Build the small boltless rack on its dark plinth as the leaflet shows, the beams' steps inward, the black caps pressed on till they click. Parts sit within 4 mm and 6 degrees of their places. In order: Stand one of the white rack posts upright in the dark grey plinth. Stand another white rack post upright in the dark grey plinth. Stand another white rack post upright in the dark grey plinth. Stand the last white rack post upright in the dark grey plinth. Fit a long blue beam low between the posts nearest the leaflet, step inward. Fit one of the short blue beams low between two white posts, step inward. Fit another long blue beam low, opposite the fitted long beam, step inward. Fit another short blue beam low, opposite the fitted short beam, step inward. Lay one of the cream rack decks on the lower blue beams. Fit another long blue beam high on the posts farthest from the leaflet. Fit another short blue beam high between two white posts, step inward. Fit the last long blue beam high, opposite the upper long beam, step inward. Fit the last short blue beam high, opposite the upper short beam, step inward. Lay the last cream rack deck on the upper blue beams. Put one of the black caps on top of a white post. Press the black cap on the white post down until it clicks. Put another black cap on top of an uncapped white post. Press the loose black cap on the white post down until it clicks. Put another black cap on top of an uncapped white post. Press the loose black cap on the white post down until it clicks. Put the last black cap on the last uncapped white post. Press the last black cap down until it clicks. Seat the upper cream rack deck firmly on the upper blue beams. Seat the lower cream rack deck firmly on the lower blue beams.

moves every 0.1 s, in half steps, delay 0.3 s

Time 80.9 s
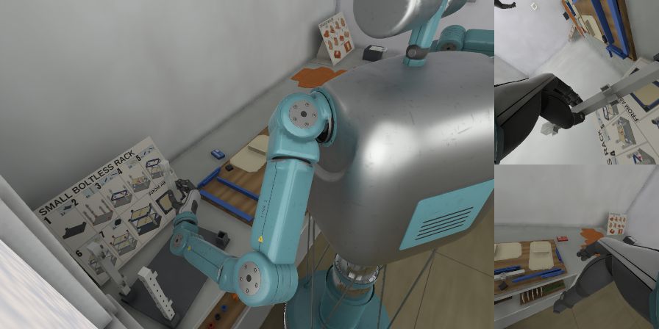C540 R625617495460592497488498599096t515488623i521606624m504606625e706574429 L432656406425506566436516425015t511465623i521437628m504434629e501623315

L500504500
hold
hold
hold
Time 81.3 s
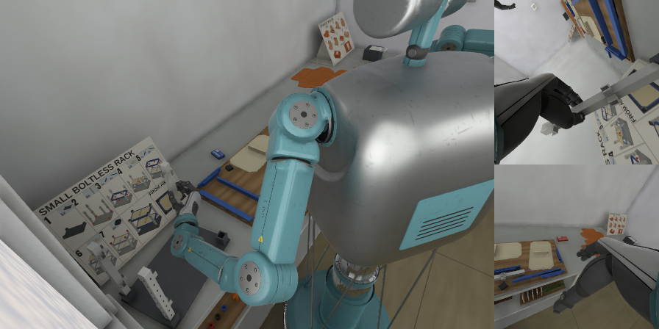C540 R625617495460592497488498599096t515488623i521606624m504606625e706574429 L433657406425506566436516425015t511465623i521437628m504434629e501624315

L501510502
L501522502
L500530500
L499530498
L500526500
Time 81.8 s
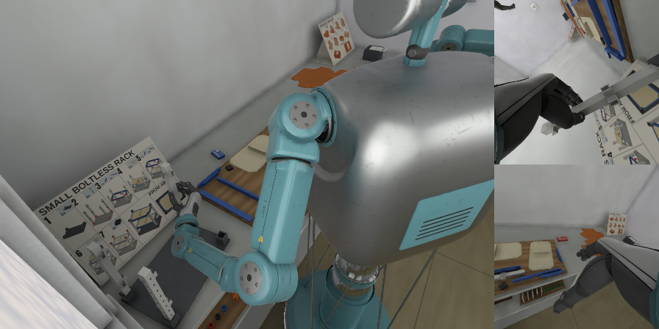C540 R625617495460592497488498599096t515488623i521606624m504606625e706574429 L433660406425506566436516425015t511465623i521437628m504434629e501625316

L500518500
L500508500
hold
hold
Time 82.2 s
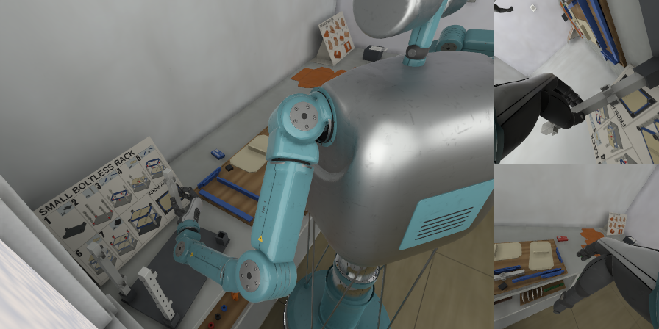C540 R625617495460592497488498599096t515488623i521606624m504606625e706574429 L433665406425506566436516425015t511465623i521437628m504434629e501627319

Lt508513501i500492500m500496499
Lt512520501i500489500m500495499
Lt516523499i500489499m500493498
Lt505511500i500495499m500497499
L500500500t496498501i500501499m500499499
